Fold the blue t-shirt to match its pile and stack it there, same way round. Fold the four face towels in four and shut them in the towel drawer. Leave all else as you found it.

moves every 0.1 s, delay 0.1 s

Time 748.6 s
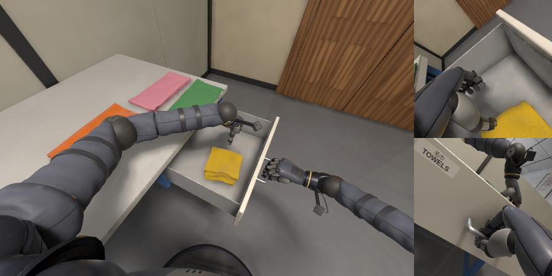C550 R560654330444577531433436537000t517540624i520550625m506544623r488547621l473559609e626595243 L531637368498600496453495412064t515492624i521414625m504414625r487414621l473411609e443584323 E512550

L496468494501500499500
L494463492502500499500m500499500r500499500l500499500
L493462490e489483504
L491463489502500499500t500501500i500499500r500499500e489482504
L489464488e487483503
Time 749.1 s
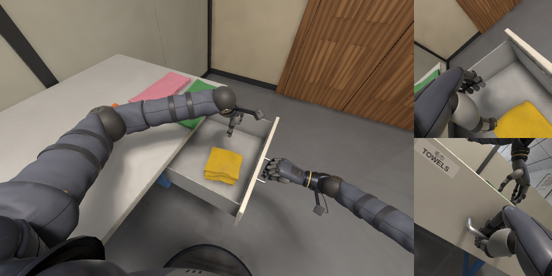C550 R560654330444577531433436537000t517540624i520550625m506544623r488547621l473559609e626595243 L528619364500600499453499412065t515493624i521413625m504413625r487413621l473411609e437577325 E512550

L485466487501500499500t500502500i500499500m500499500r500499500l499498499
L479469487502500499500
L474473488i500499500r500499500
L471476490501500500500
L468478491501500499500i500499500m500499500r500499500
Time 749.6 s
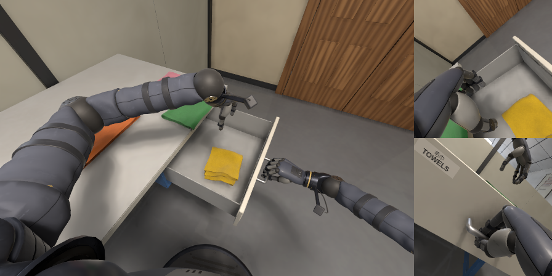C550 R560654330444577531433436537000t517540624i520550625m506544623r488547621l473559609e626595243 L517602358502600502453503412068t514495624i521412625m504412625r488411621l473413610e427570325 E512550

L466483491501500499500
L464487491501500500500
L463492492501500500500e465493484
L461496493e462493480
L461497493
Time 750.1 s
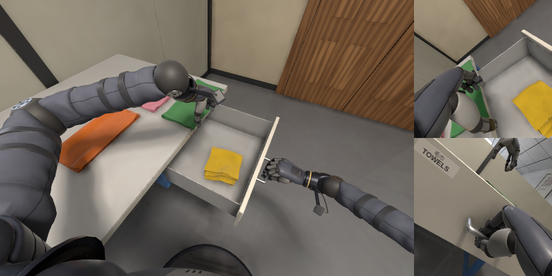C550 R560654330444577531433436537000t517540624i520550625m506544623r488547621l473559609e626595243 L498595353503600505454506412068t514495624i521412625m504411625r488411621l473413610e408566318 E512550

L461498494501500499500
L461498495
L460498496
L461499497500499500500
L461499498
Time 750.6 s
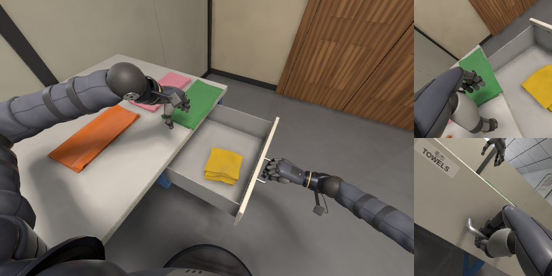C550 R560654330444577531433436537000t517540624i520550625m506544623r488547621l473559609e626595243 L476594351504600506454507412068t514495624i521412625m504411625r488411621l473413610e389564303 E512550

L461499498501500500500
L460499498
L460499498
L461499499500499500500
L461500500
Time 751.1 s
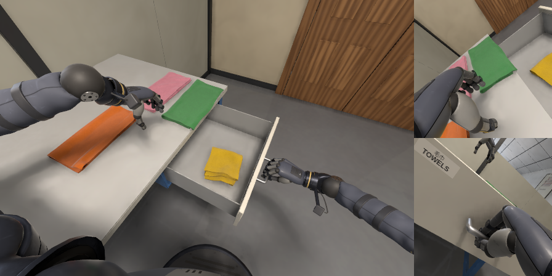C550 R560654330444577531433436537000t517540624i520550625m506544623r488547621l473559609e626595243 L455594350504600508454509412068t514495624i521412625m504411625r488411621l473413610e374558284 E512550

L461500500
Rt508530485i499478488r501497499 L460501500500499499500
L460502500
L461504501
Rm499496498 L462507502
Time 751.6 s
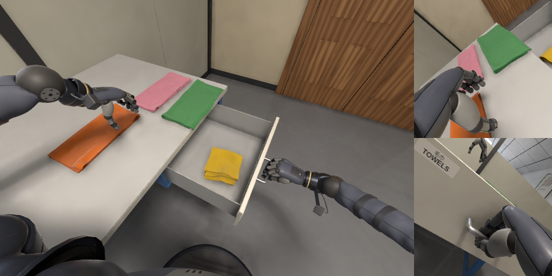C550 R560654330444577531433436537000t517540624i520549625m506544623r488547622l473559609e626595243 L433595351505600508455509411068t514495624i521412625m504411625r488411621l473413610e367551266 E512550

Ri499479489 L462509502500499501500e496494480
Rr500497499 L462511501e498496484
L463511502500499500500
Ri499478489r500497498 L464512503
Rr501496498 L468511503
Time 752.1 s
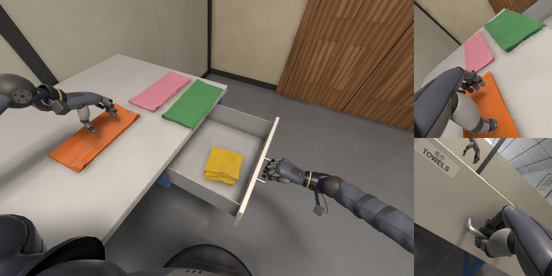C550 R560654330444577531433436537000t517540624i520549625m504543623r488547622l473559609e626595243 L412600352504600507457509410068t515495624i521412625m504411625r488411621l473413610e366547256 E512550

L474510502500499500500
L481507501
Rr500498499 L487504500
L493502500
hold
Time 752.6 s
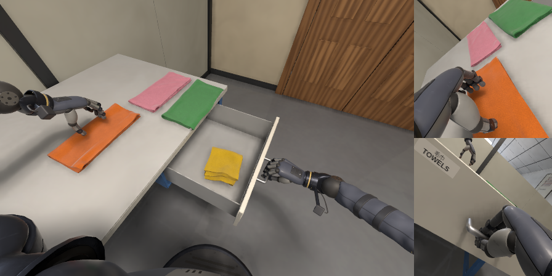C550 R560654330444577531433436537000t517540624i520550625m504543623r488547622l473559609e626595243 L401605354504600507457509410068t514495624i521412625m504411625r488411621l473413610e366546253 E512550

Rt508530486r500496498
L500499499
L500500500
L499504501
Rt507530485m501496498r502495498 L498509503
L497511503499500501500
L497511503
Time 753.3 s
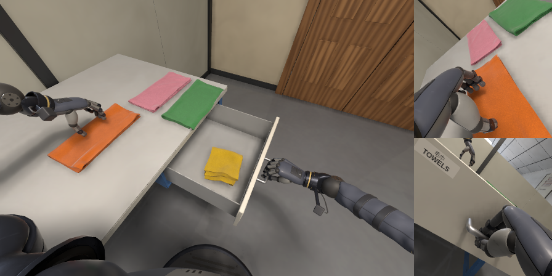C550 R560654330444577531433436537000t516540624i520550625m504543623r488546622l472559609e626595243 L400607355504600507457509410068t515495624i521412625m504411625r488411621l473413610e366546255 E512550

Rt508530485r500497498 L498509502499500500500
L499508500499500500500
L500507499499500501500
Rr501496498 L500507499
Rt507530485 L500506500
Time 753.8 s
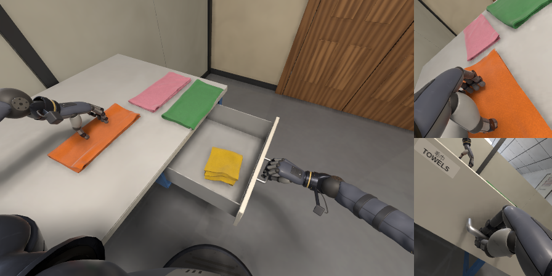C550 R560654330444577531433436537000t517540624i520550625m505543623r488546622l473559609e626595243 L400612355503600505457506410068t515495624i521412625m504411625r488411621l473413610e366547257 E512550

L500504500
L500504499
L500504499
L500504499t501501500
L499503499
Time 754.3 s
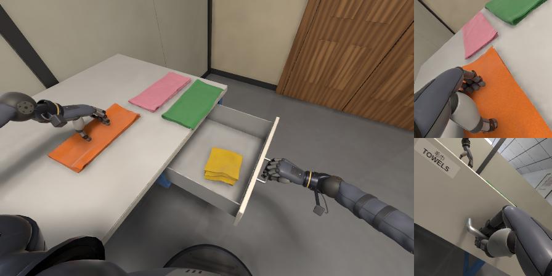C550 R560654330444577531433436537000t517540624i520550625m505543623r488546621l473559609e626595243 L400615356503600505457506410068t514495624i521412625m504411625r488411621l473413610e366548258 E512550

hold
L500502499t501500500r500503500l500499500
Lt501494500i499503500m500502500r500506500l500502500
Lt501487500i499506500m500504500
Lt501476498i499512500m500507500r500504500l499502499
Lt502467494i500517498m500510499r500504500l499503499
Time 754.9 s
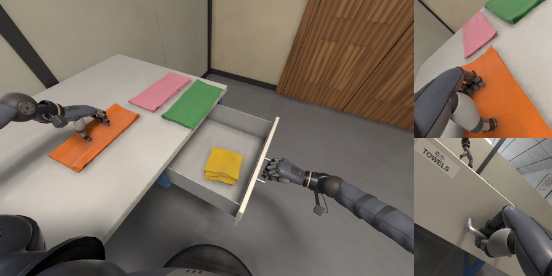C550 R560654330444577531433436537000t517540624i520550625m505543623r488546622l473559609e626595244 L400615356502600505457505410063t515491624i521414625m504413625r488416621l473415610e366548258 E512550

L500502499501500499500t502473494i500516498m500511499r500507500l500506500
Lt501486496i500511498m500509499r500508500l500506500
Lt500502501i500502500m500504500r500505500
L499500499t499514504i500496501m500500501r500501500
Lt499521505i501492502m500498502r500499500l500499500
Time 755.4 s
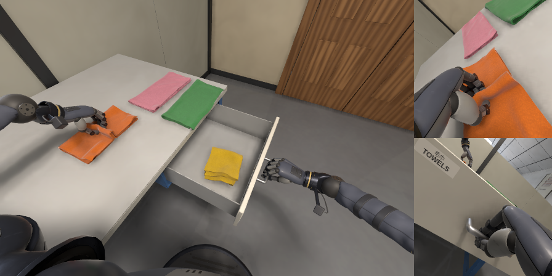C550 R560654330444577531433436537000t517540624i520550625m505543623r488546622l473559609e626595244 L400616356503600506457506410017t516461620i520432624m504426624r488425622l472422609e366548258 E512550

L499500499501500500500i501495501m500500501r500501500l500501500
Lt499513502i500497501
Lt499504501i500501500m500504500r500503500l500504500
Lt500496500i500502500m500501500r500506500l500506500
Lt501489498i500506499m500502499
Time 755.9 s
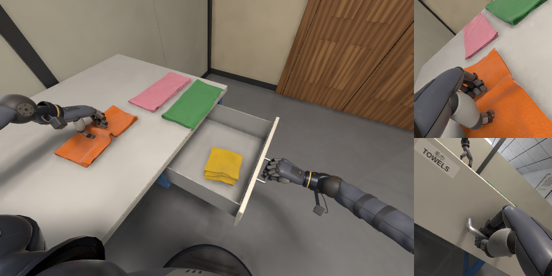C550 R560654330444577531433436537000t517540624i520550625m505543623r488546622l473559609e626595244 L400615356503600506457507410038t515479624i521426626m504426625r488426622l472424609e366548258 E512550

L500502499501500499500t501479495i500510498m500504498
Lt502473491i499514496m500508498r500502500l500502500
Lt502477492i499513497m500508499r500502500l500503500
Lt502484494i500511497m500507499r500504500l500504500
Lm500506499r500504500l500504500
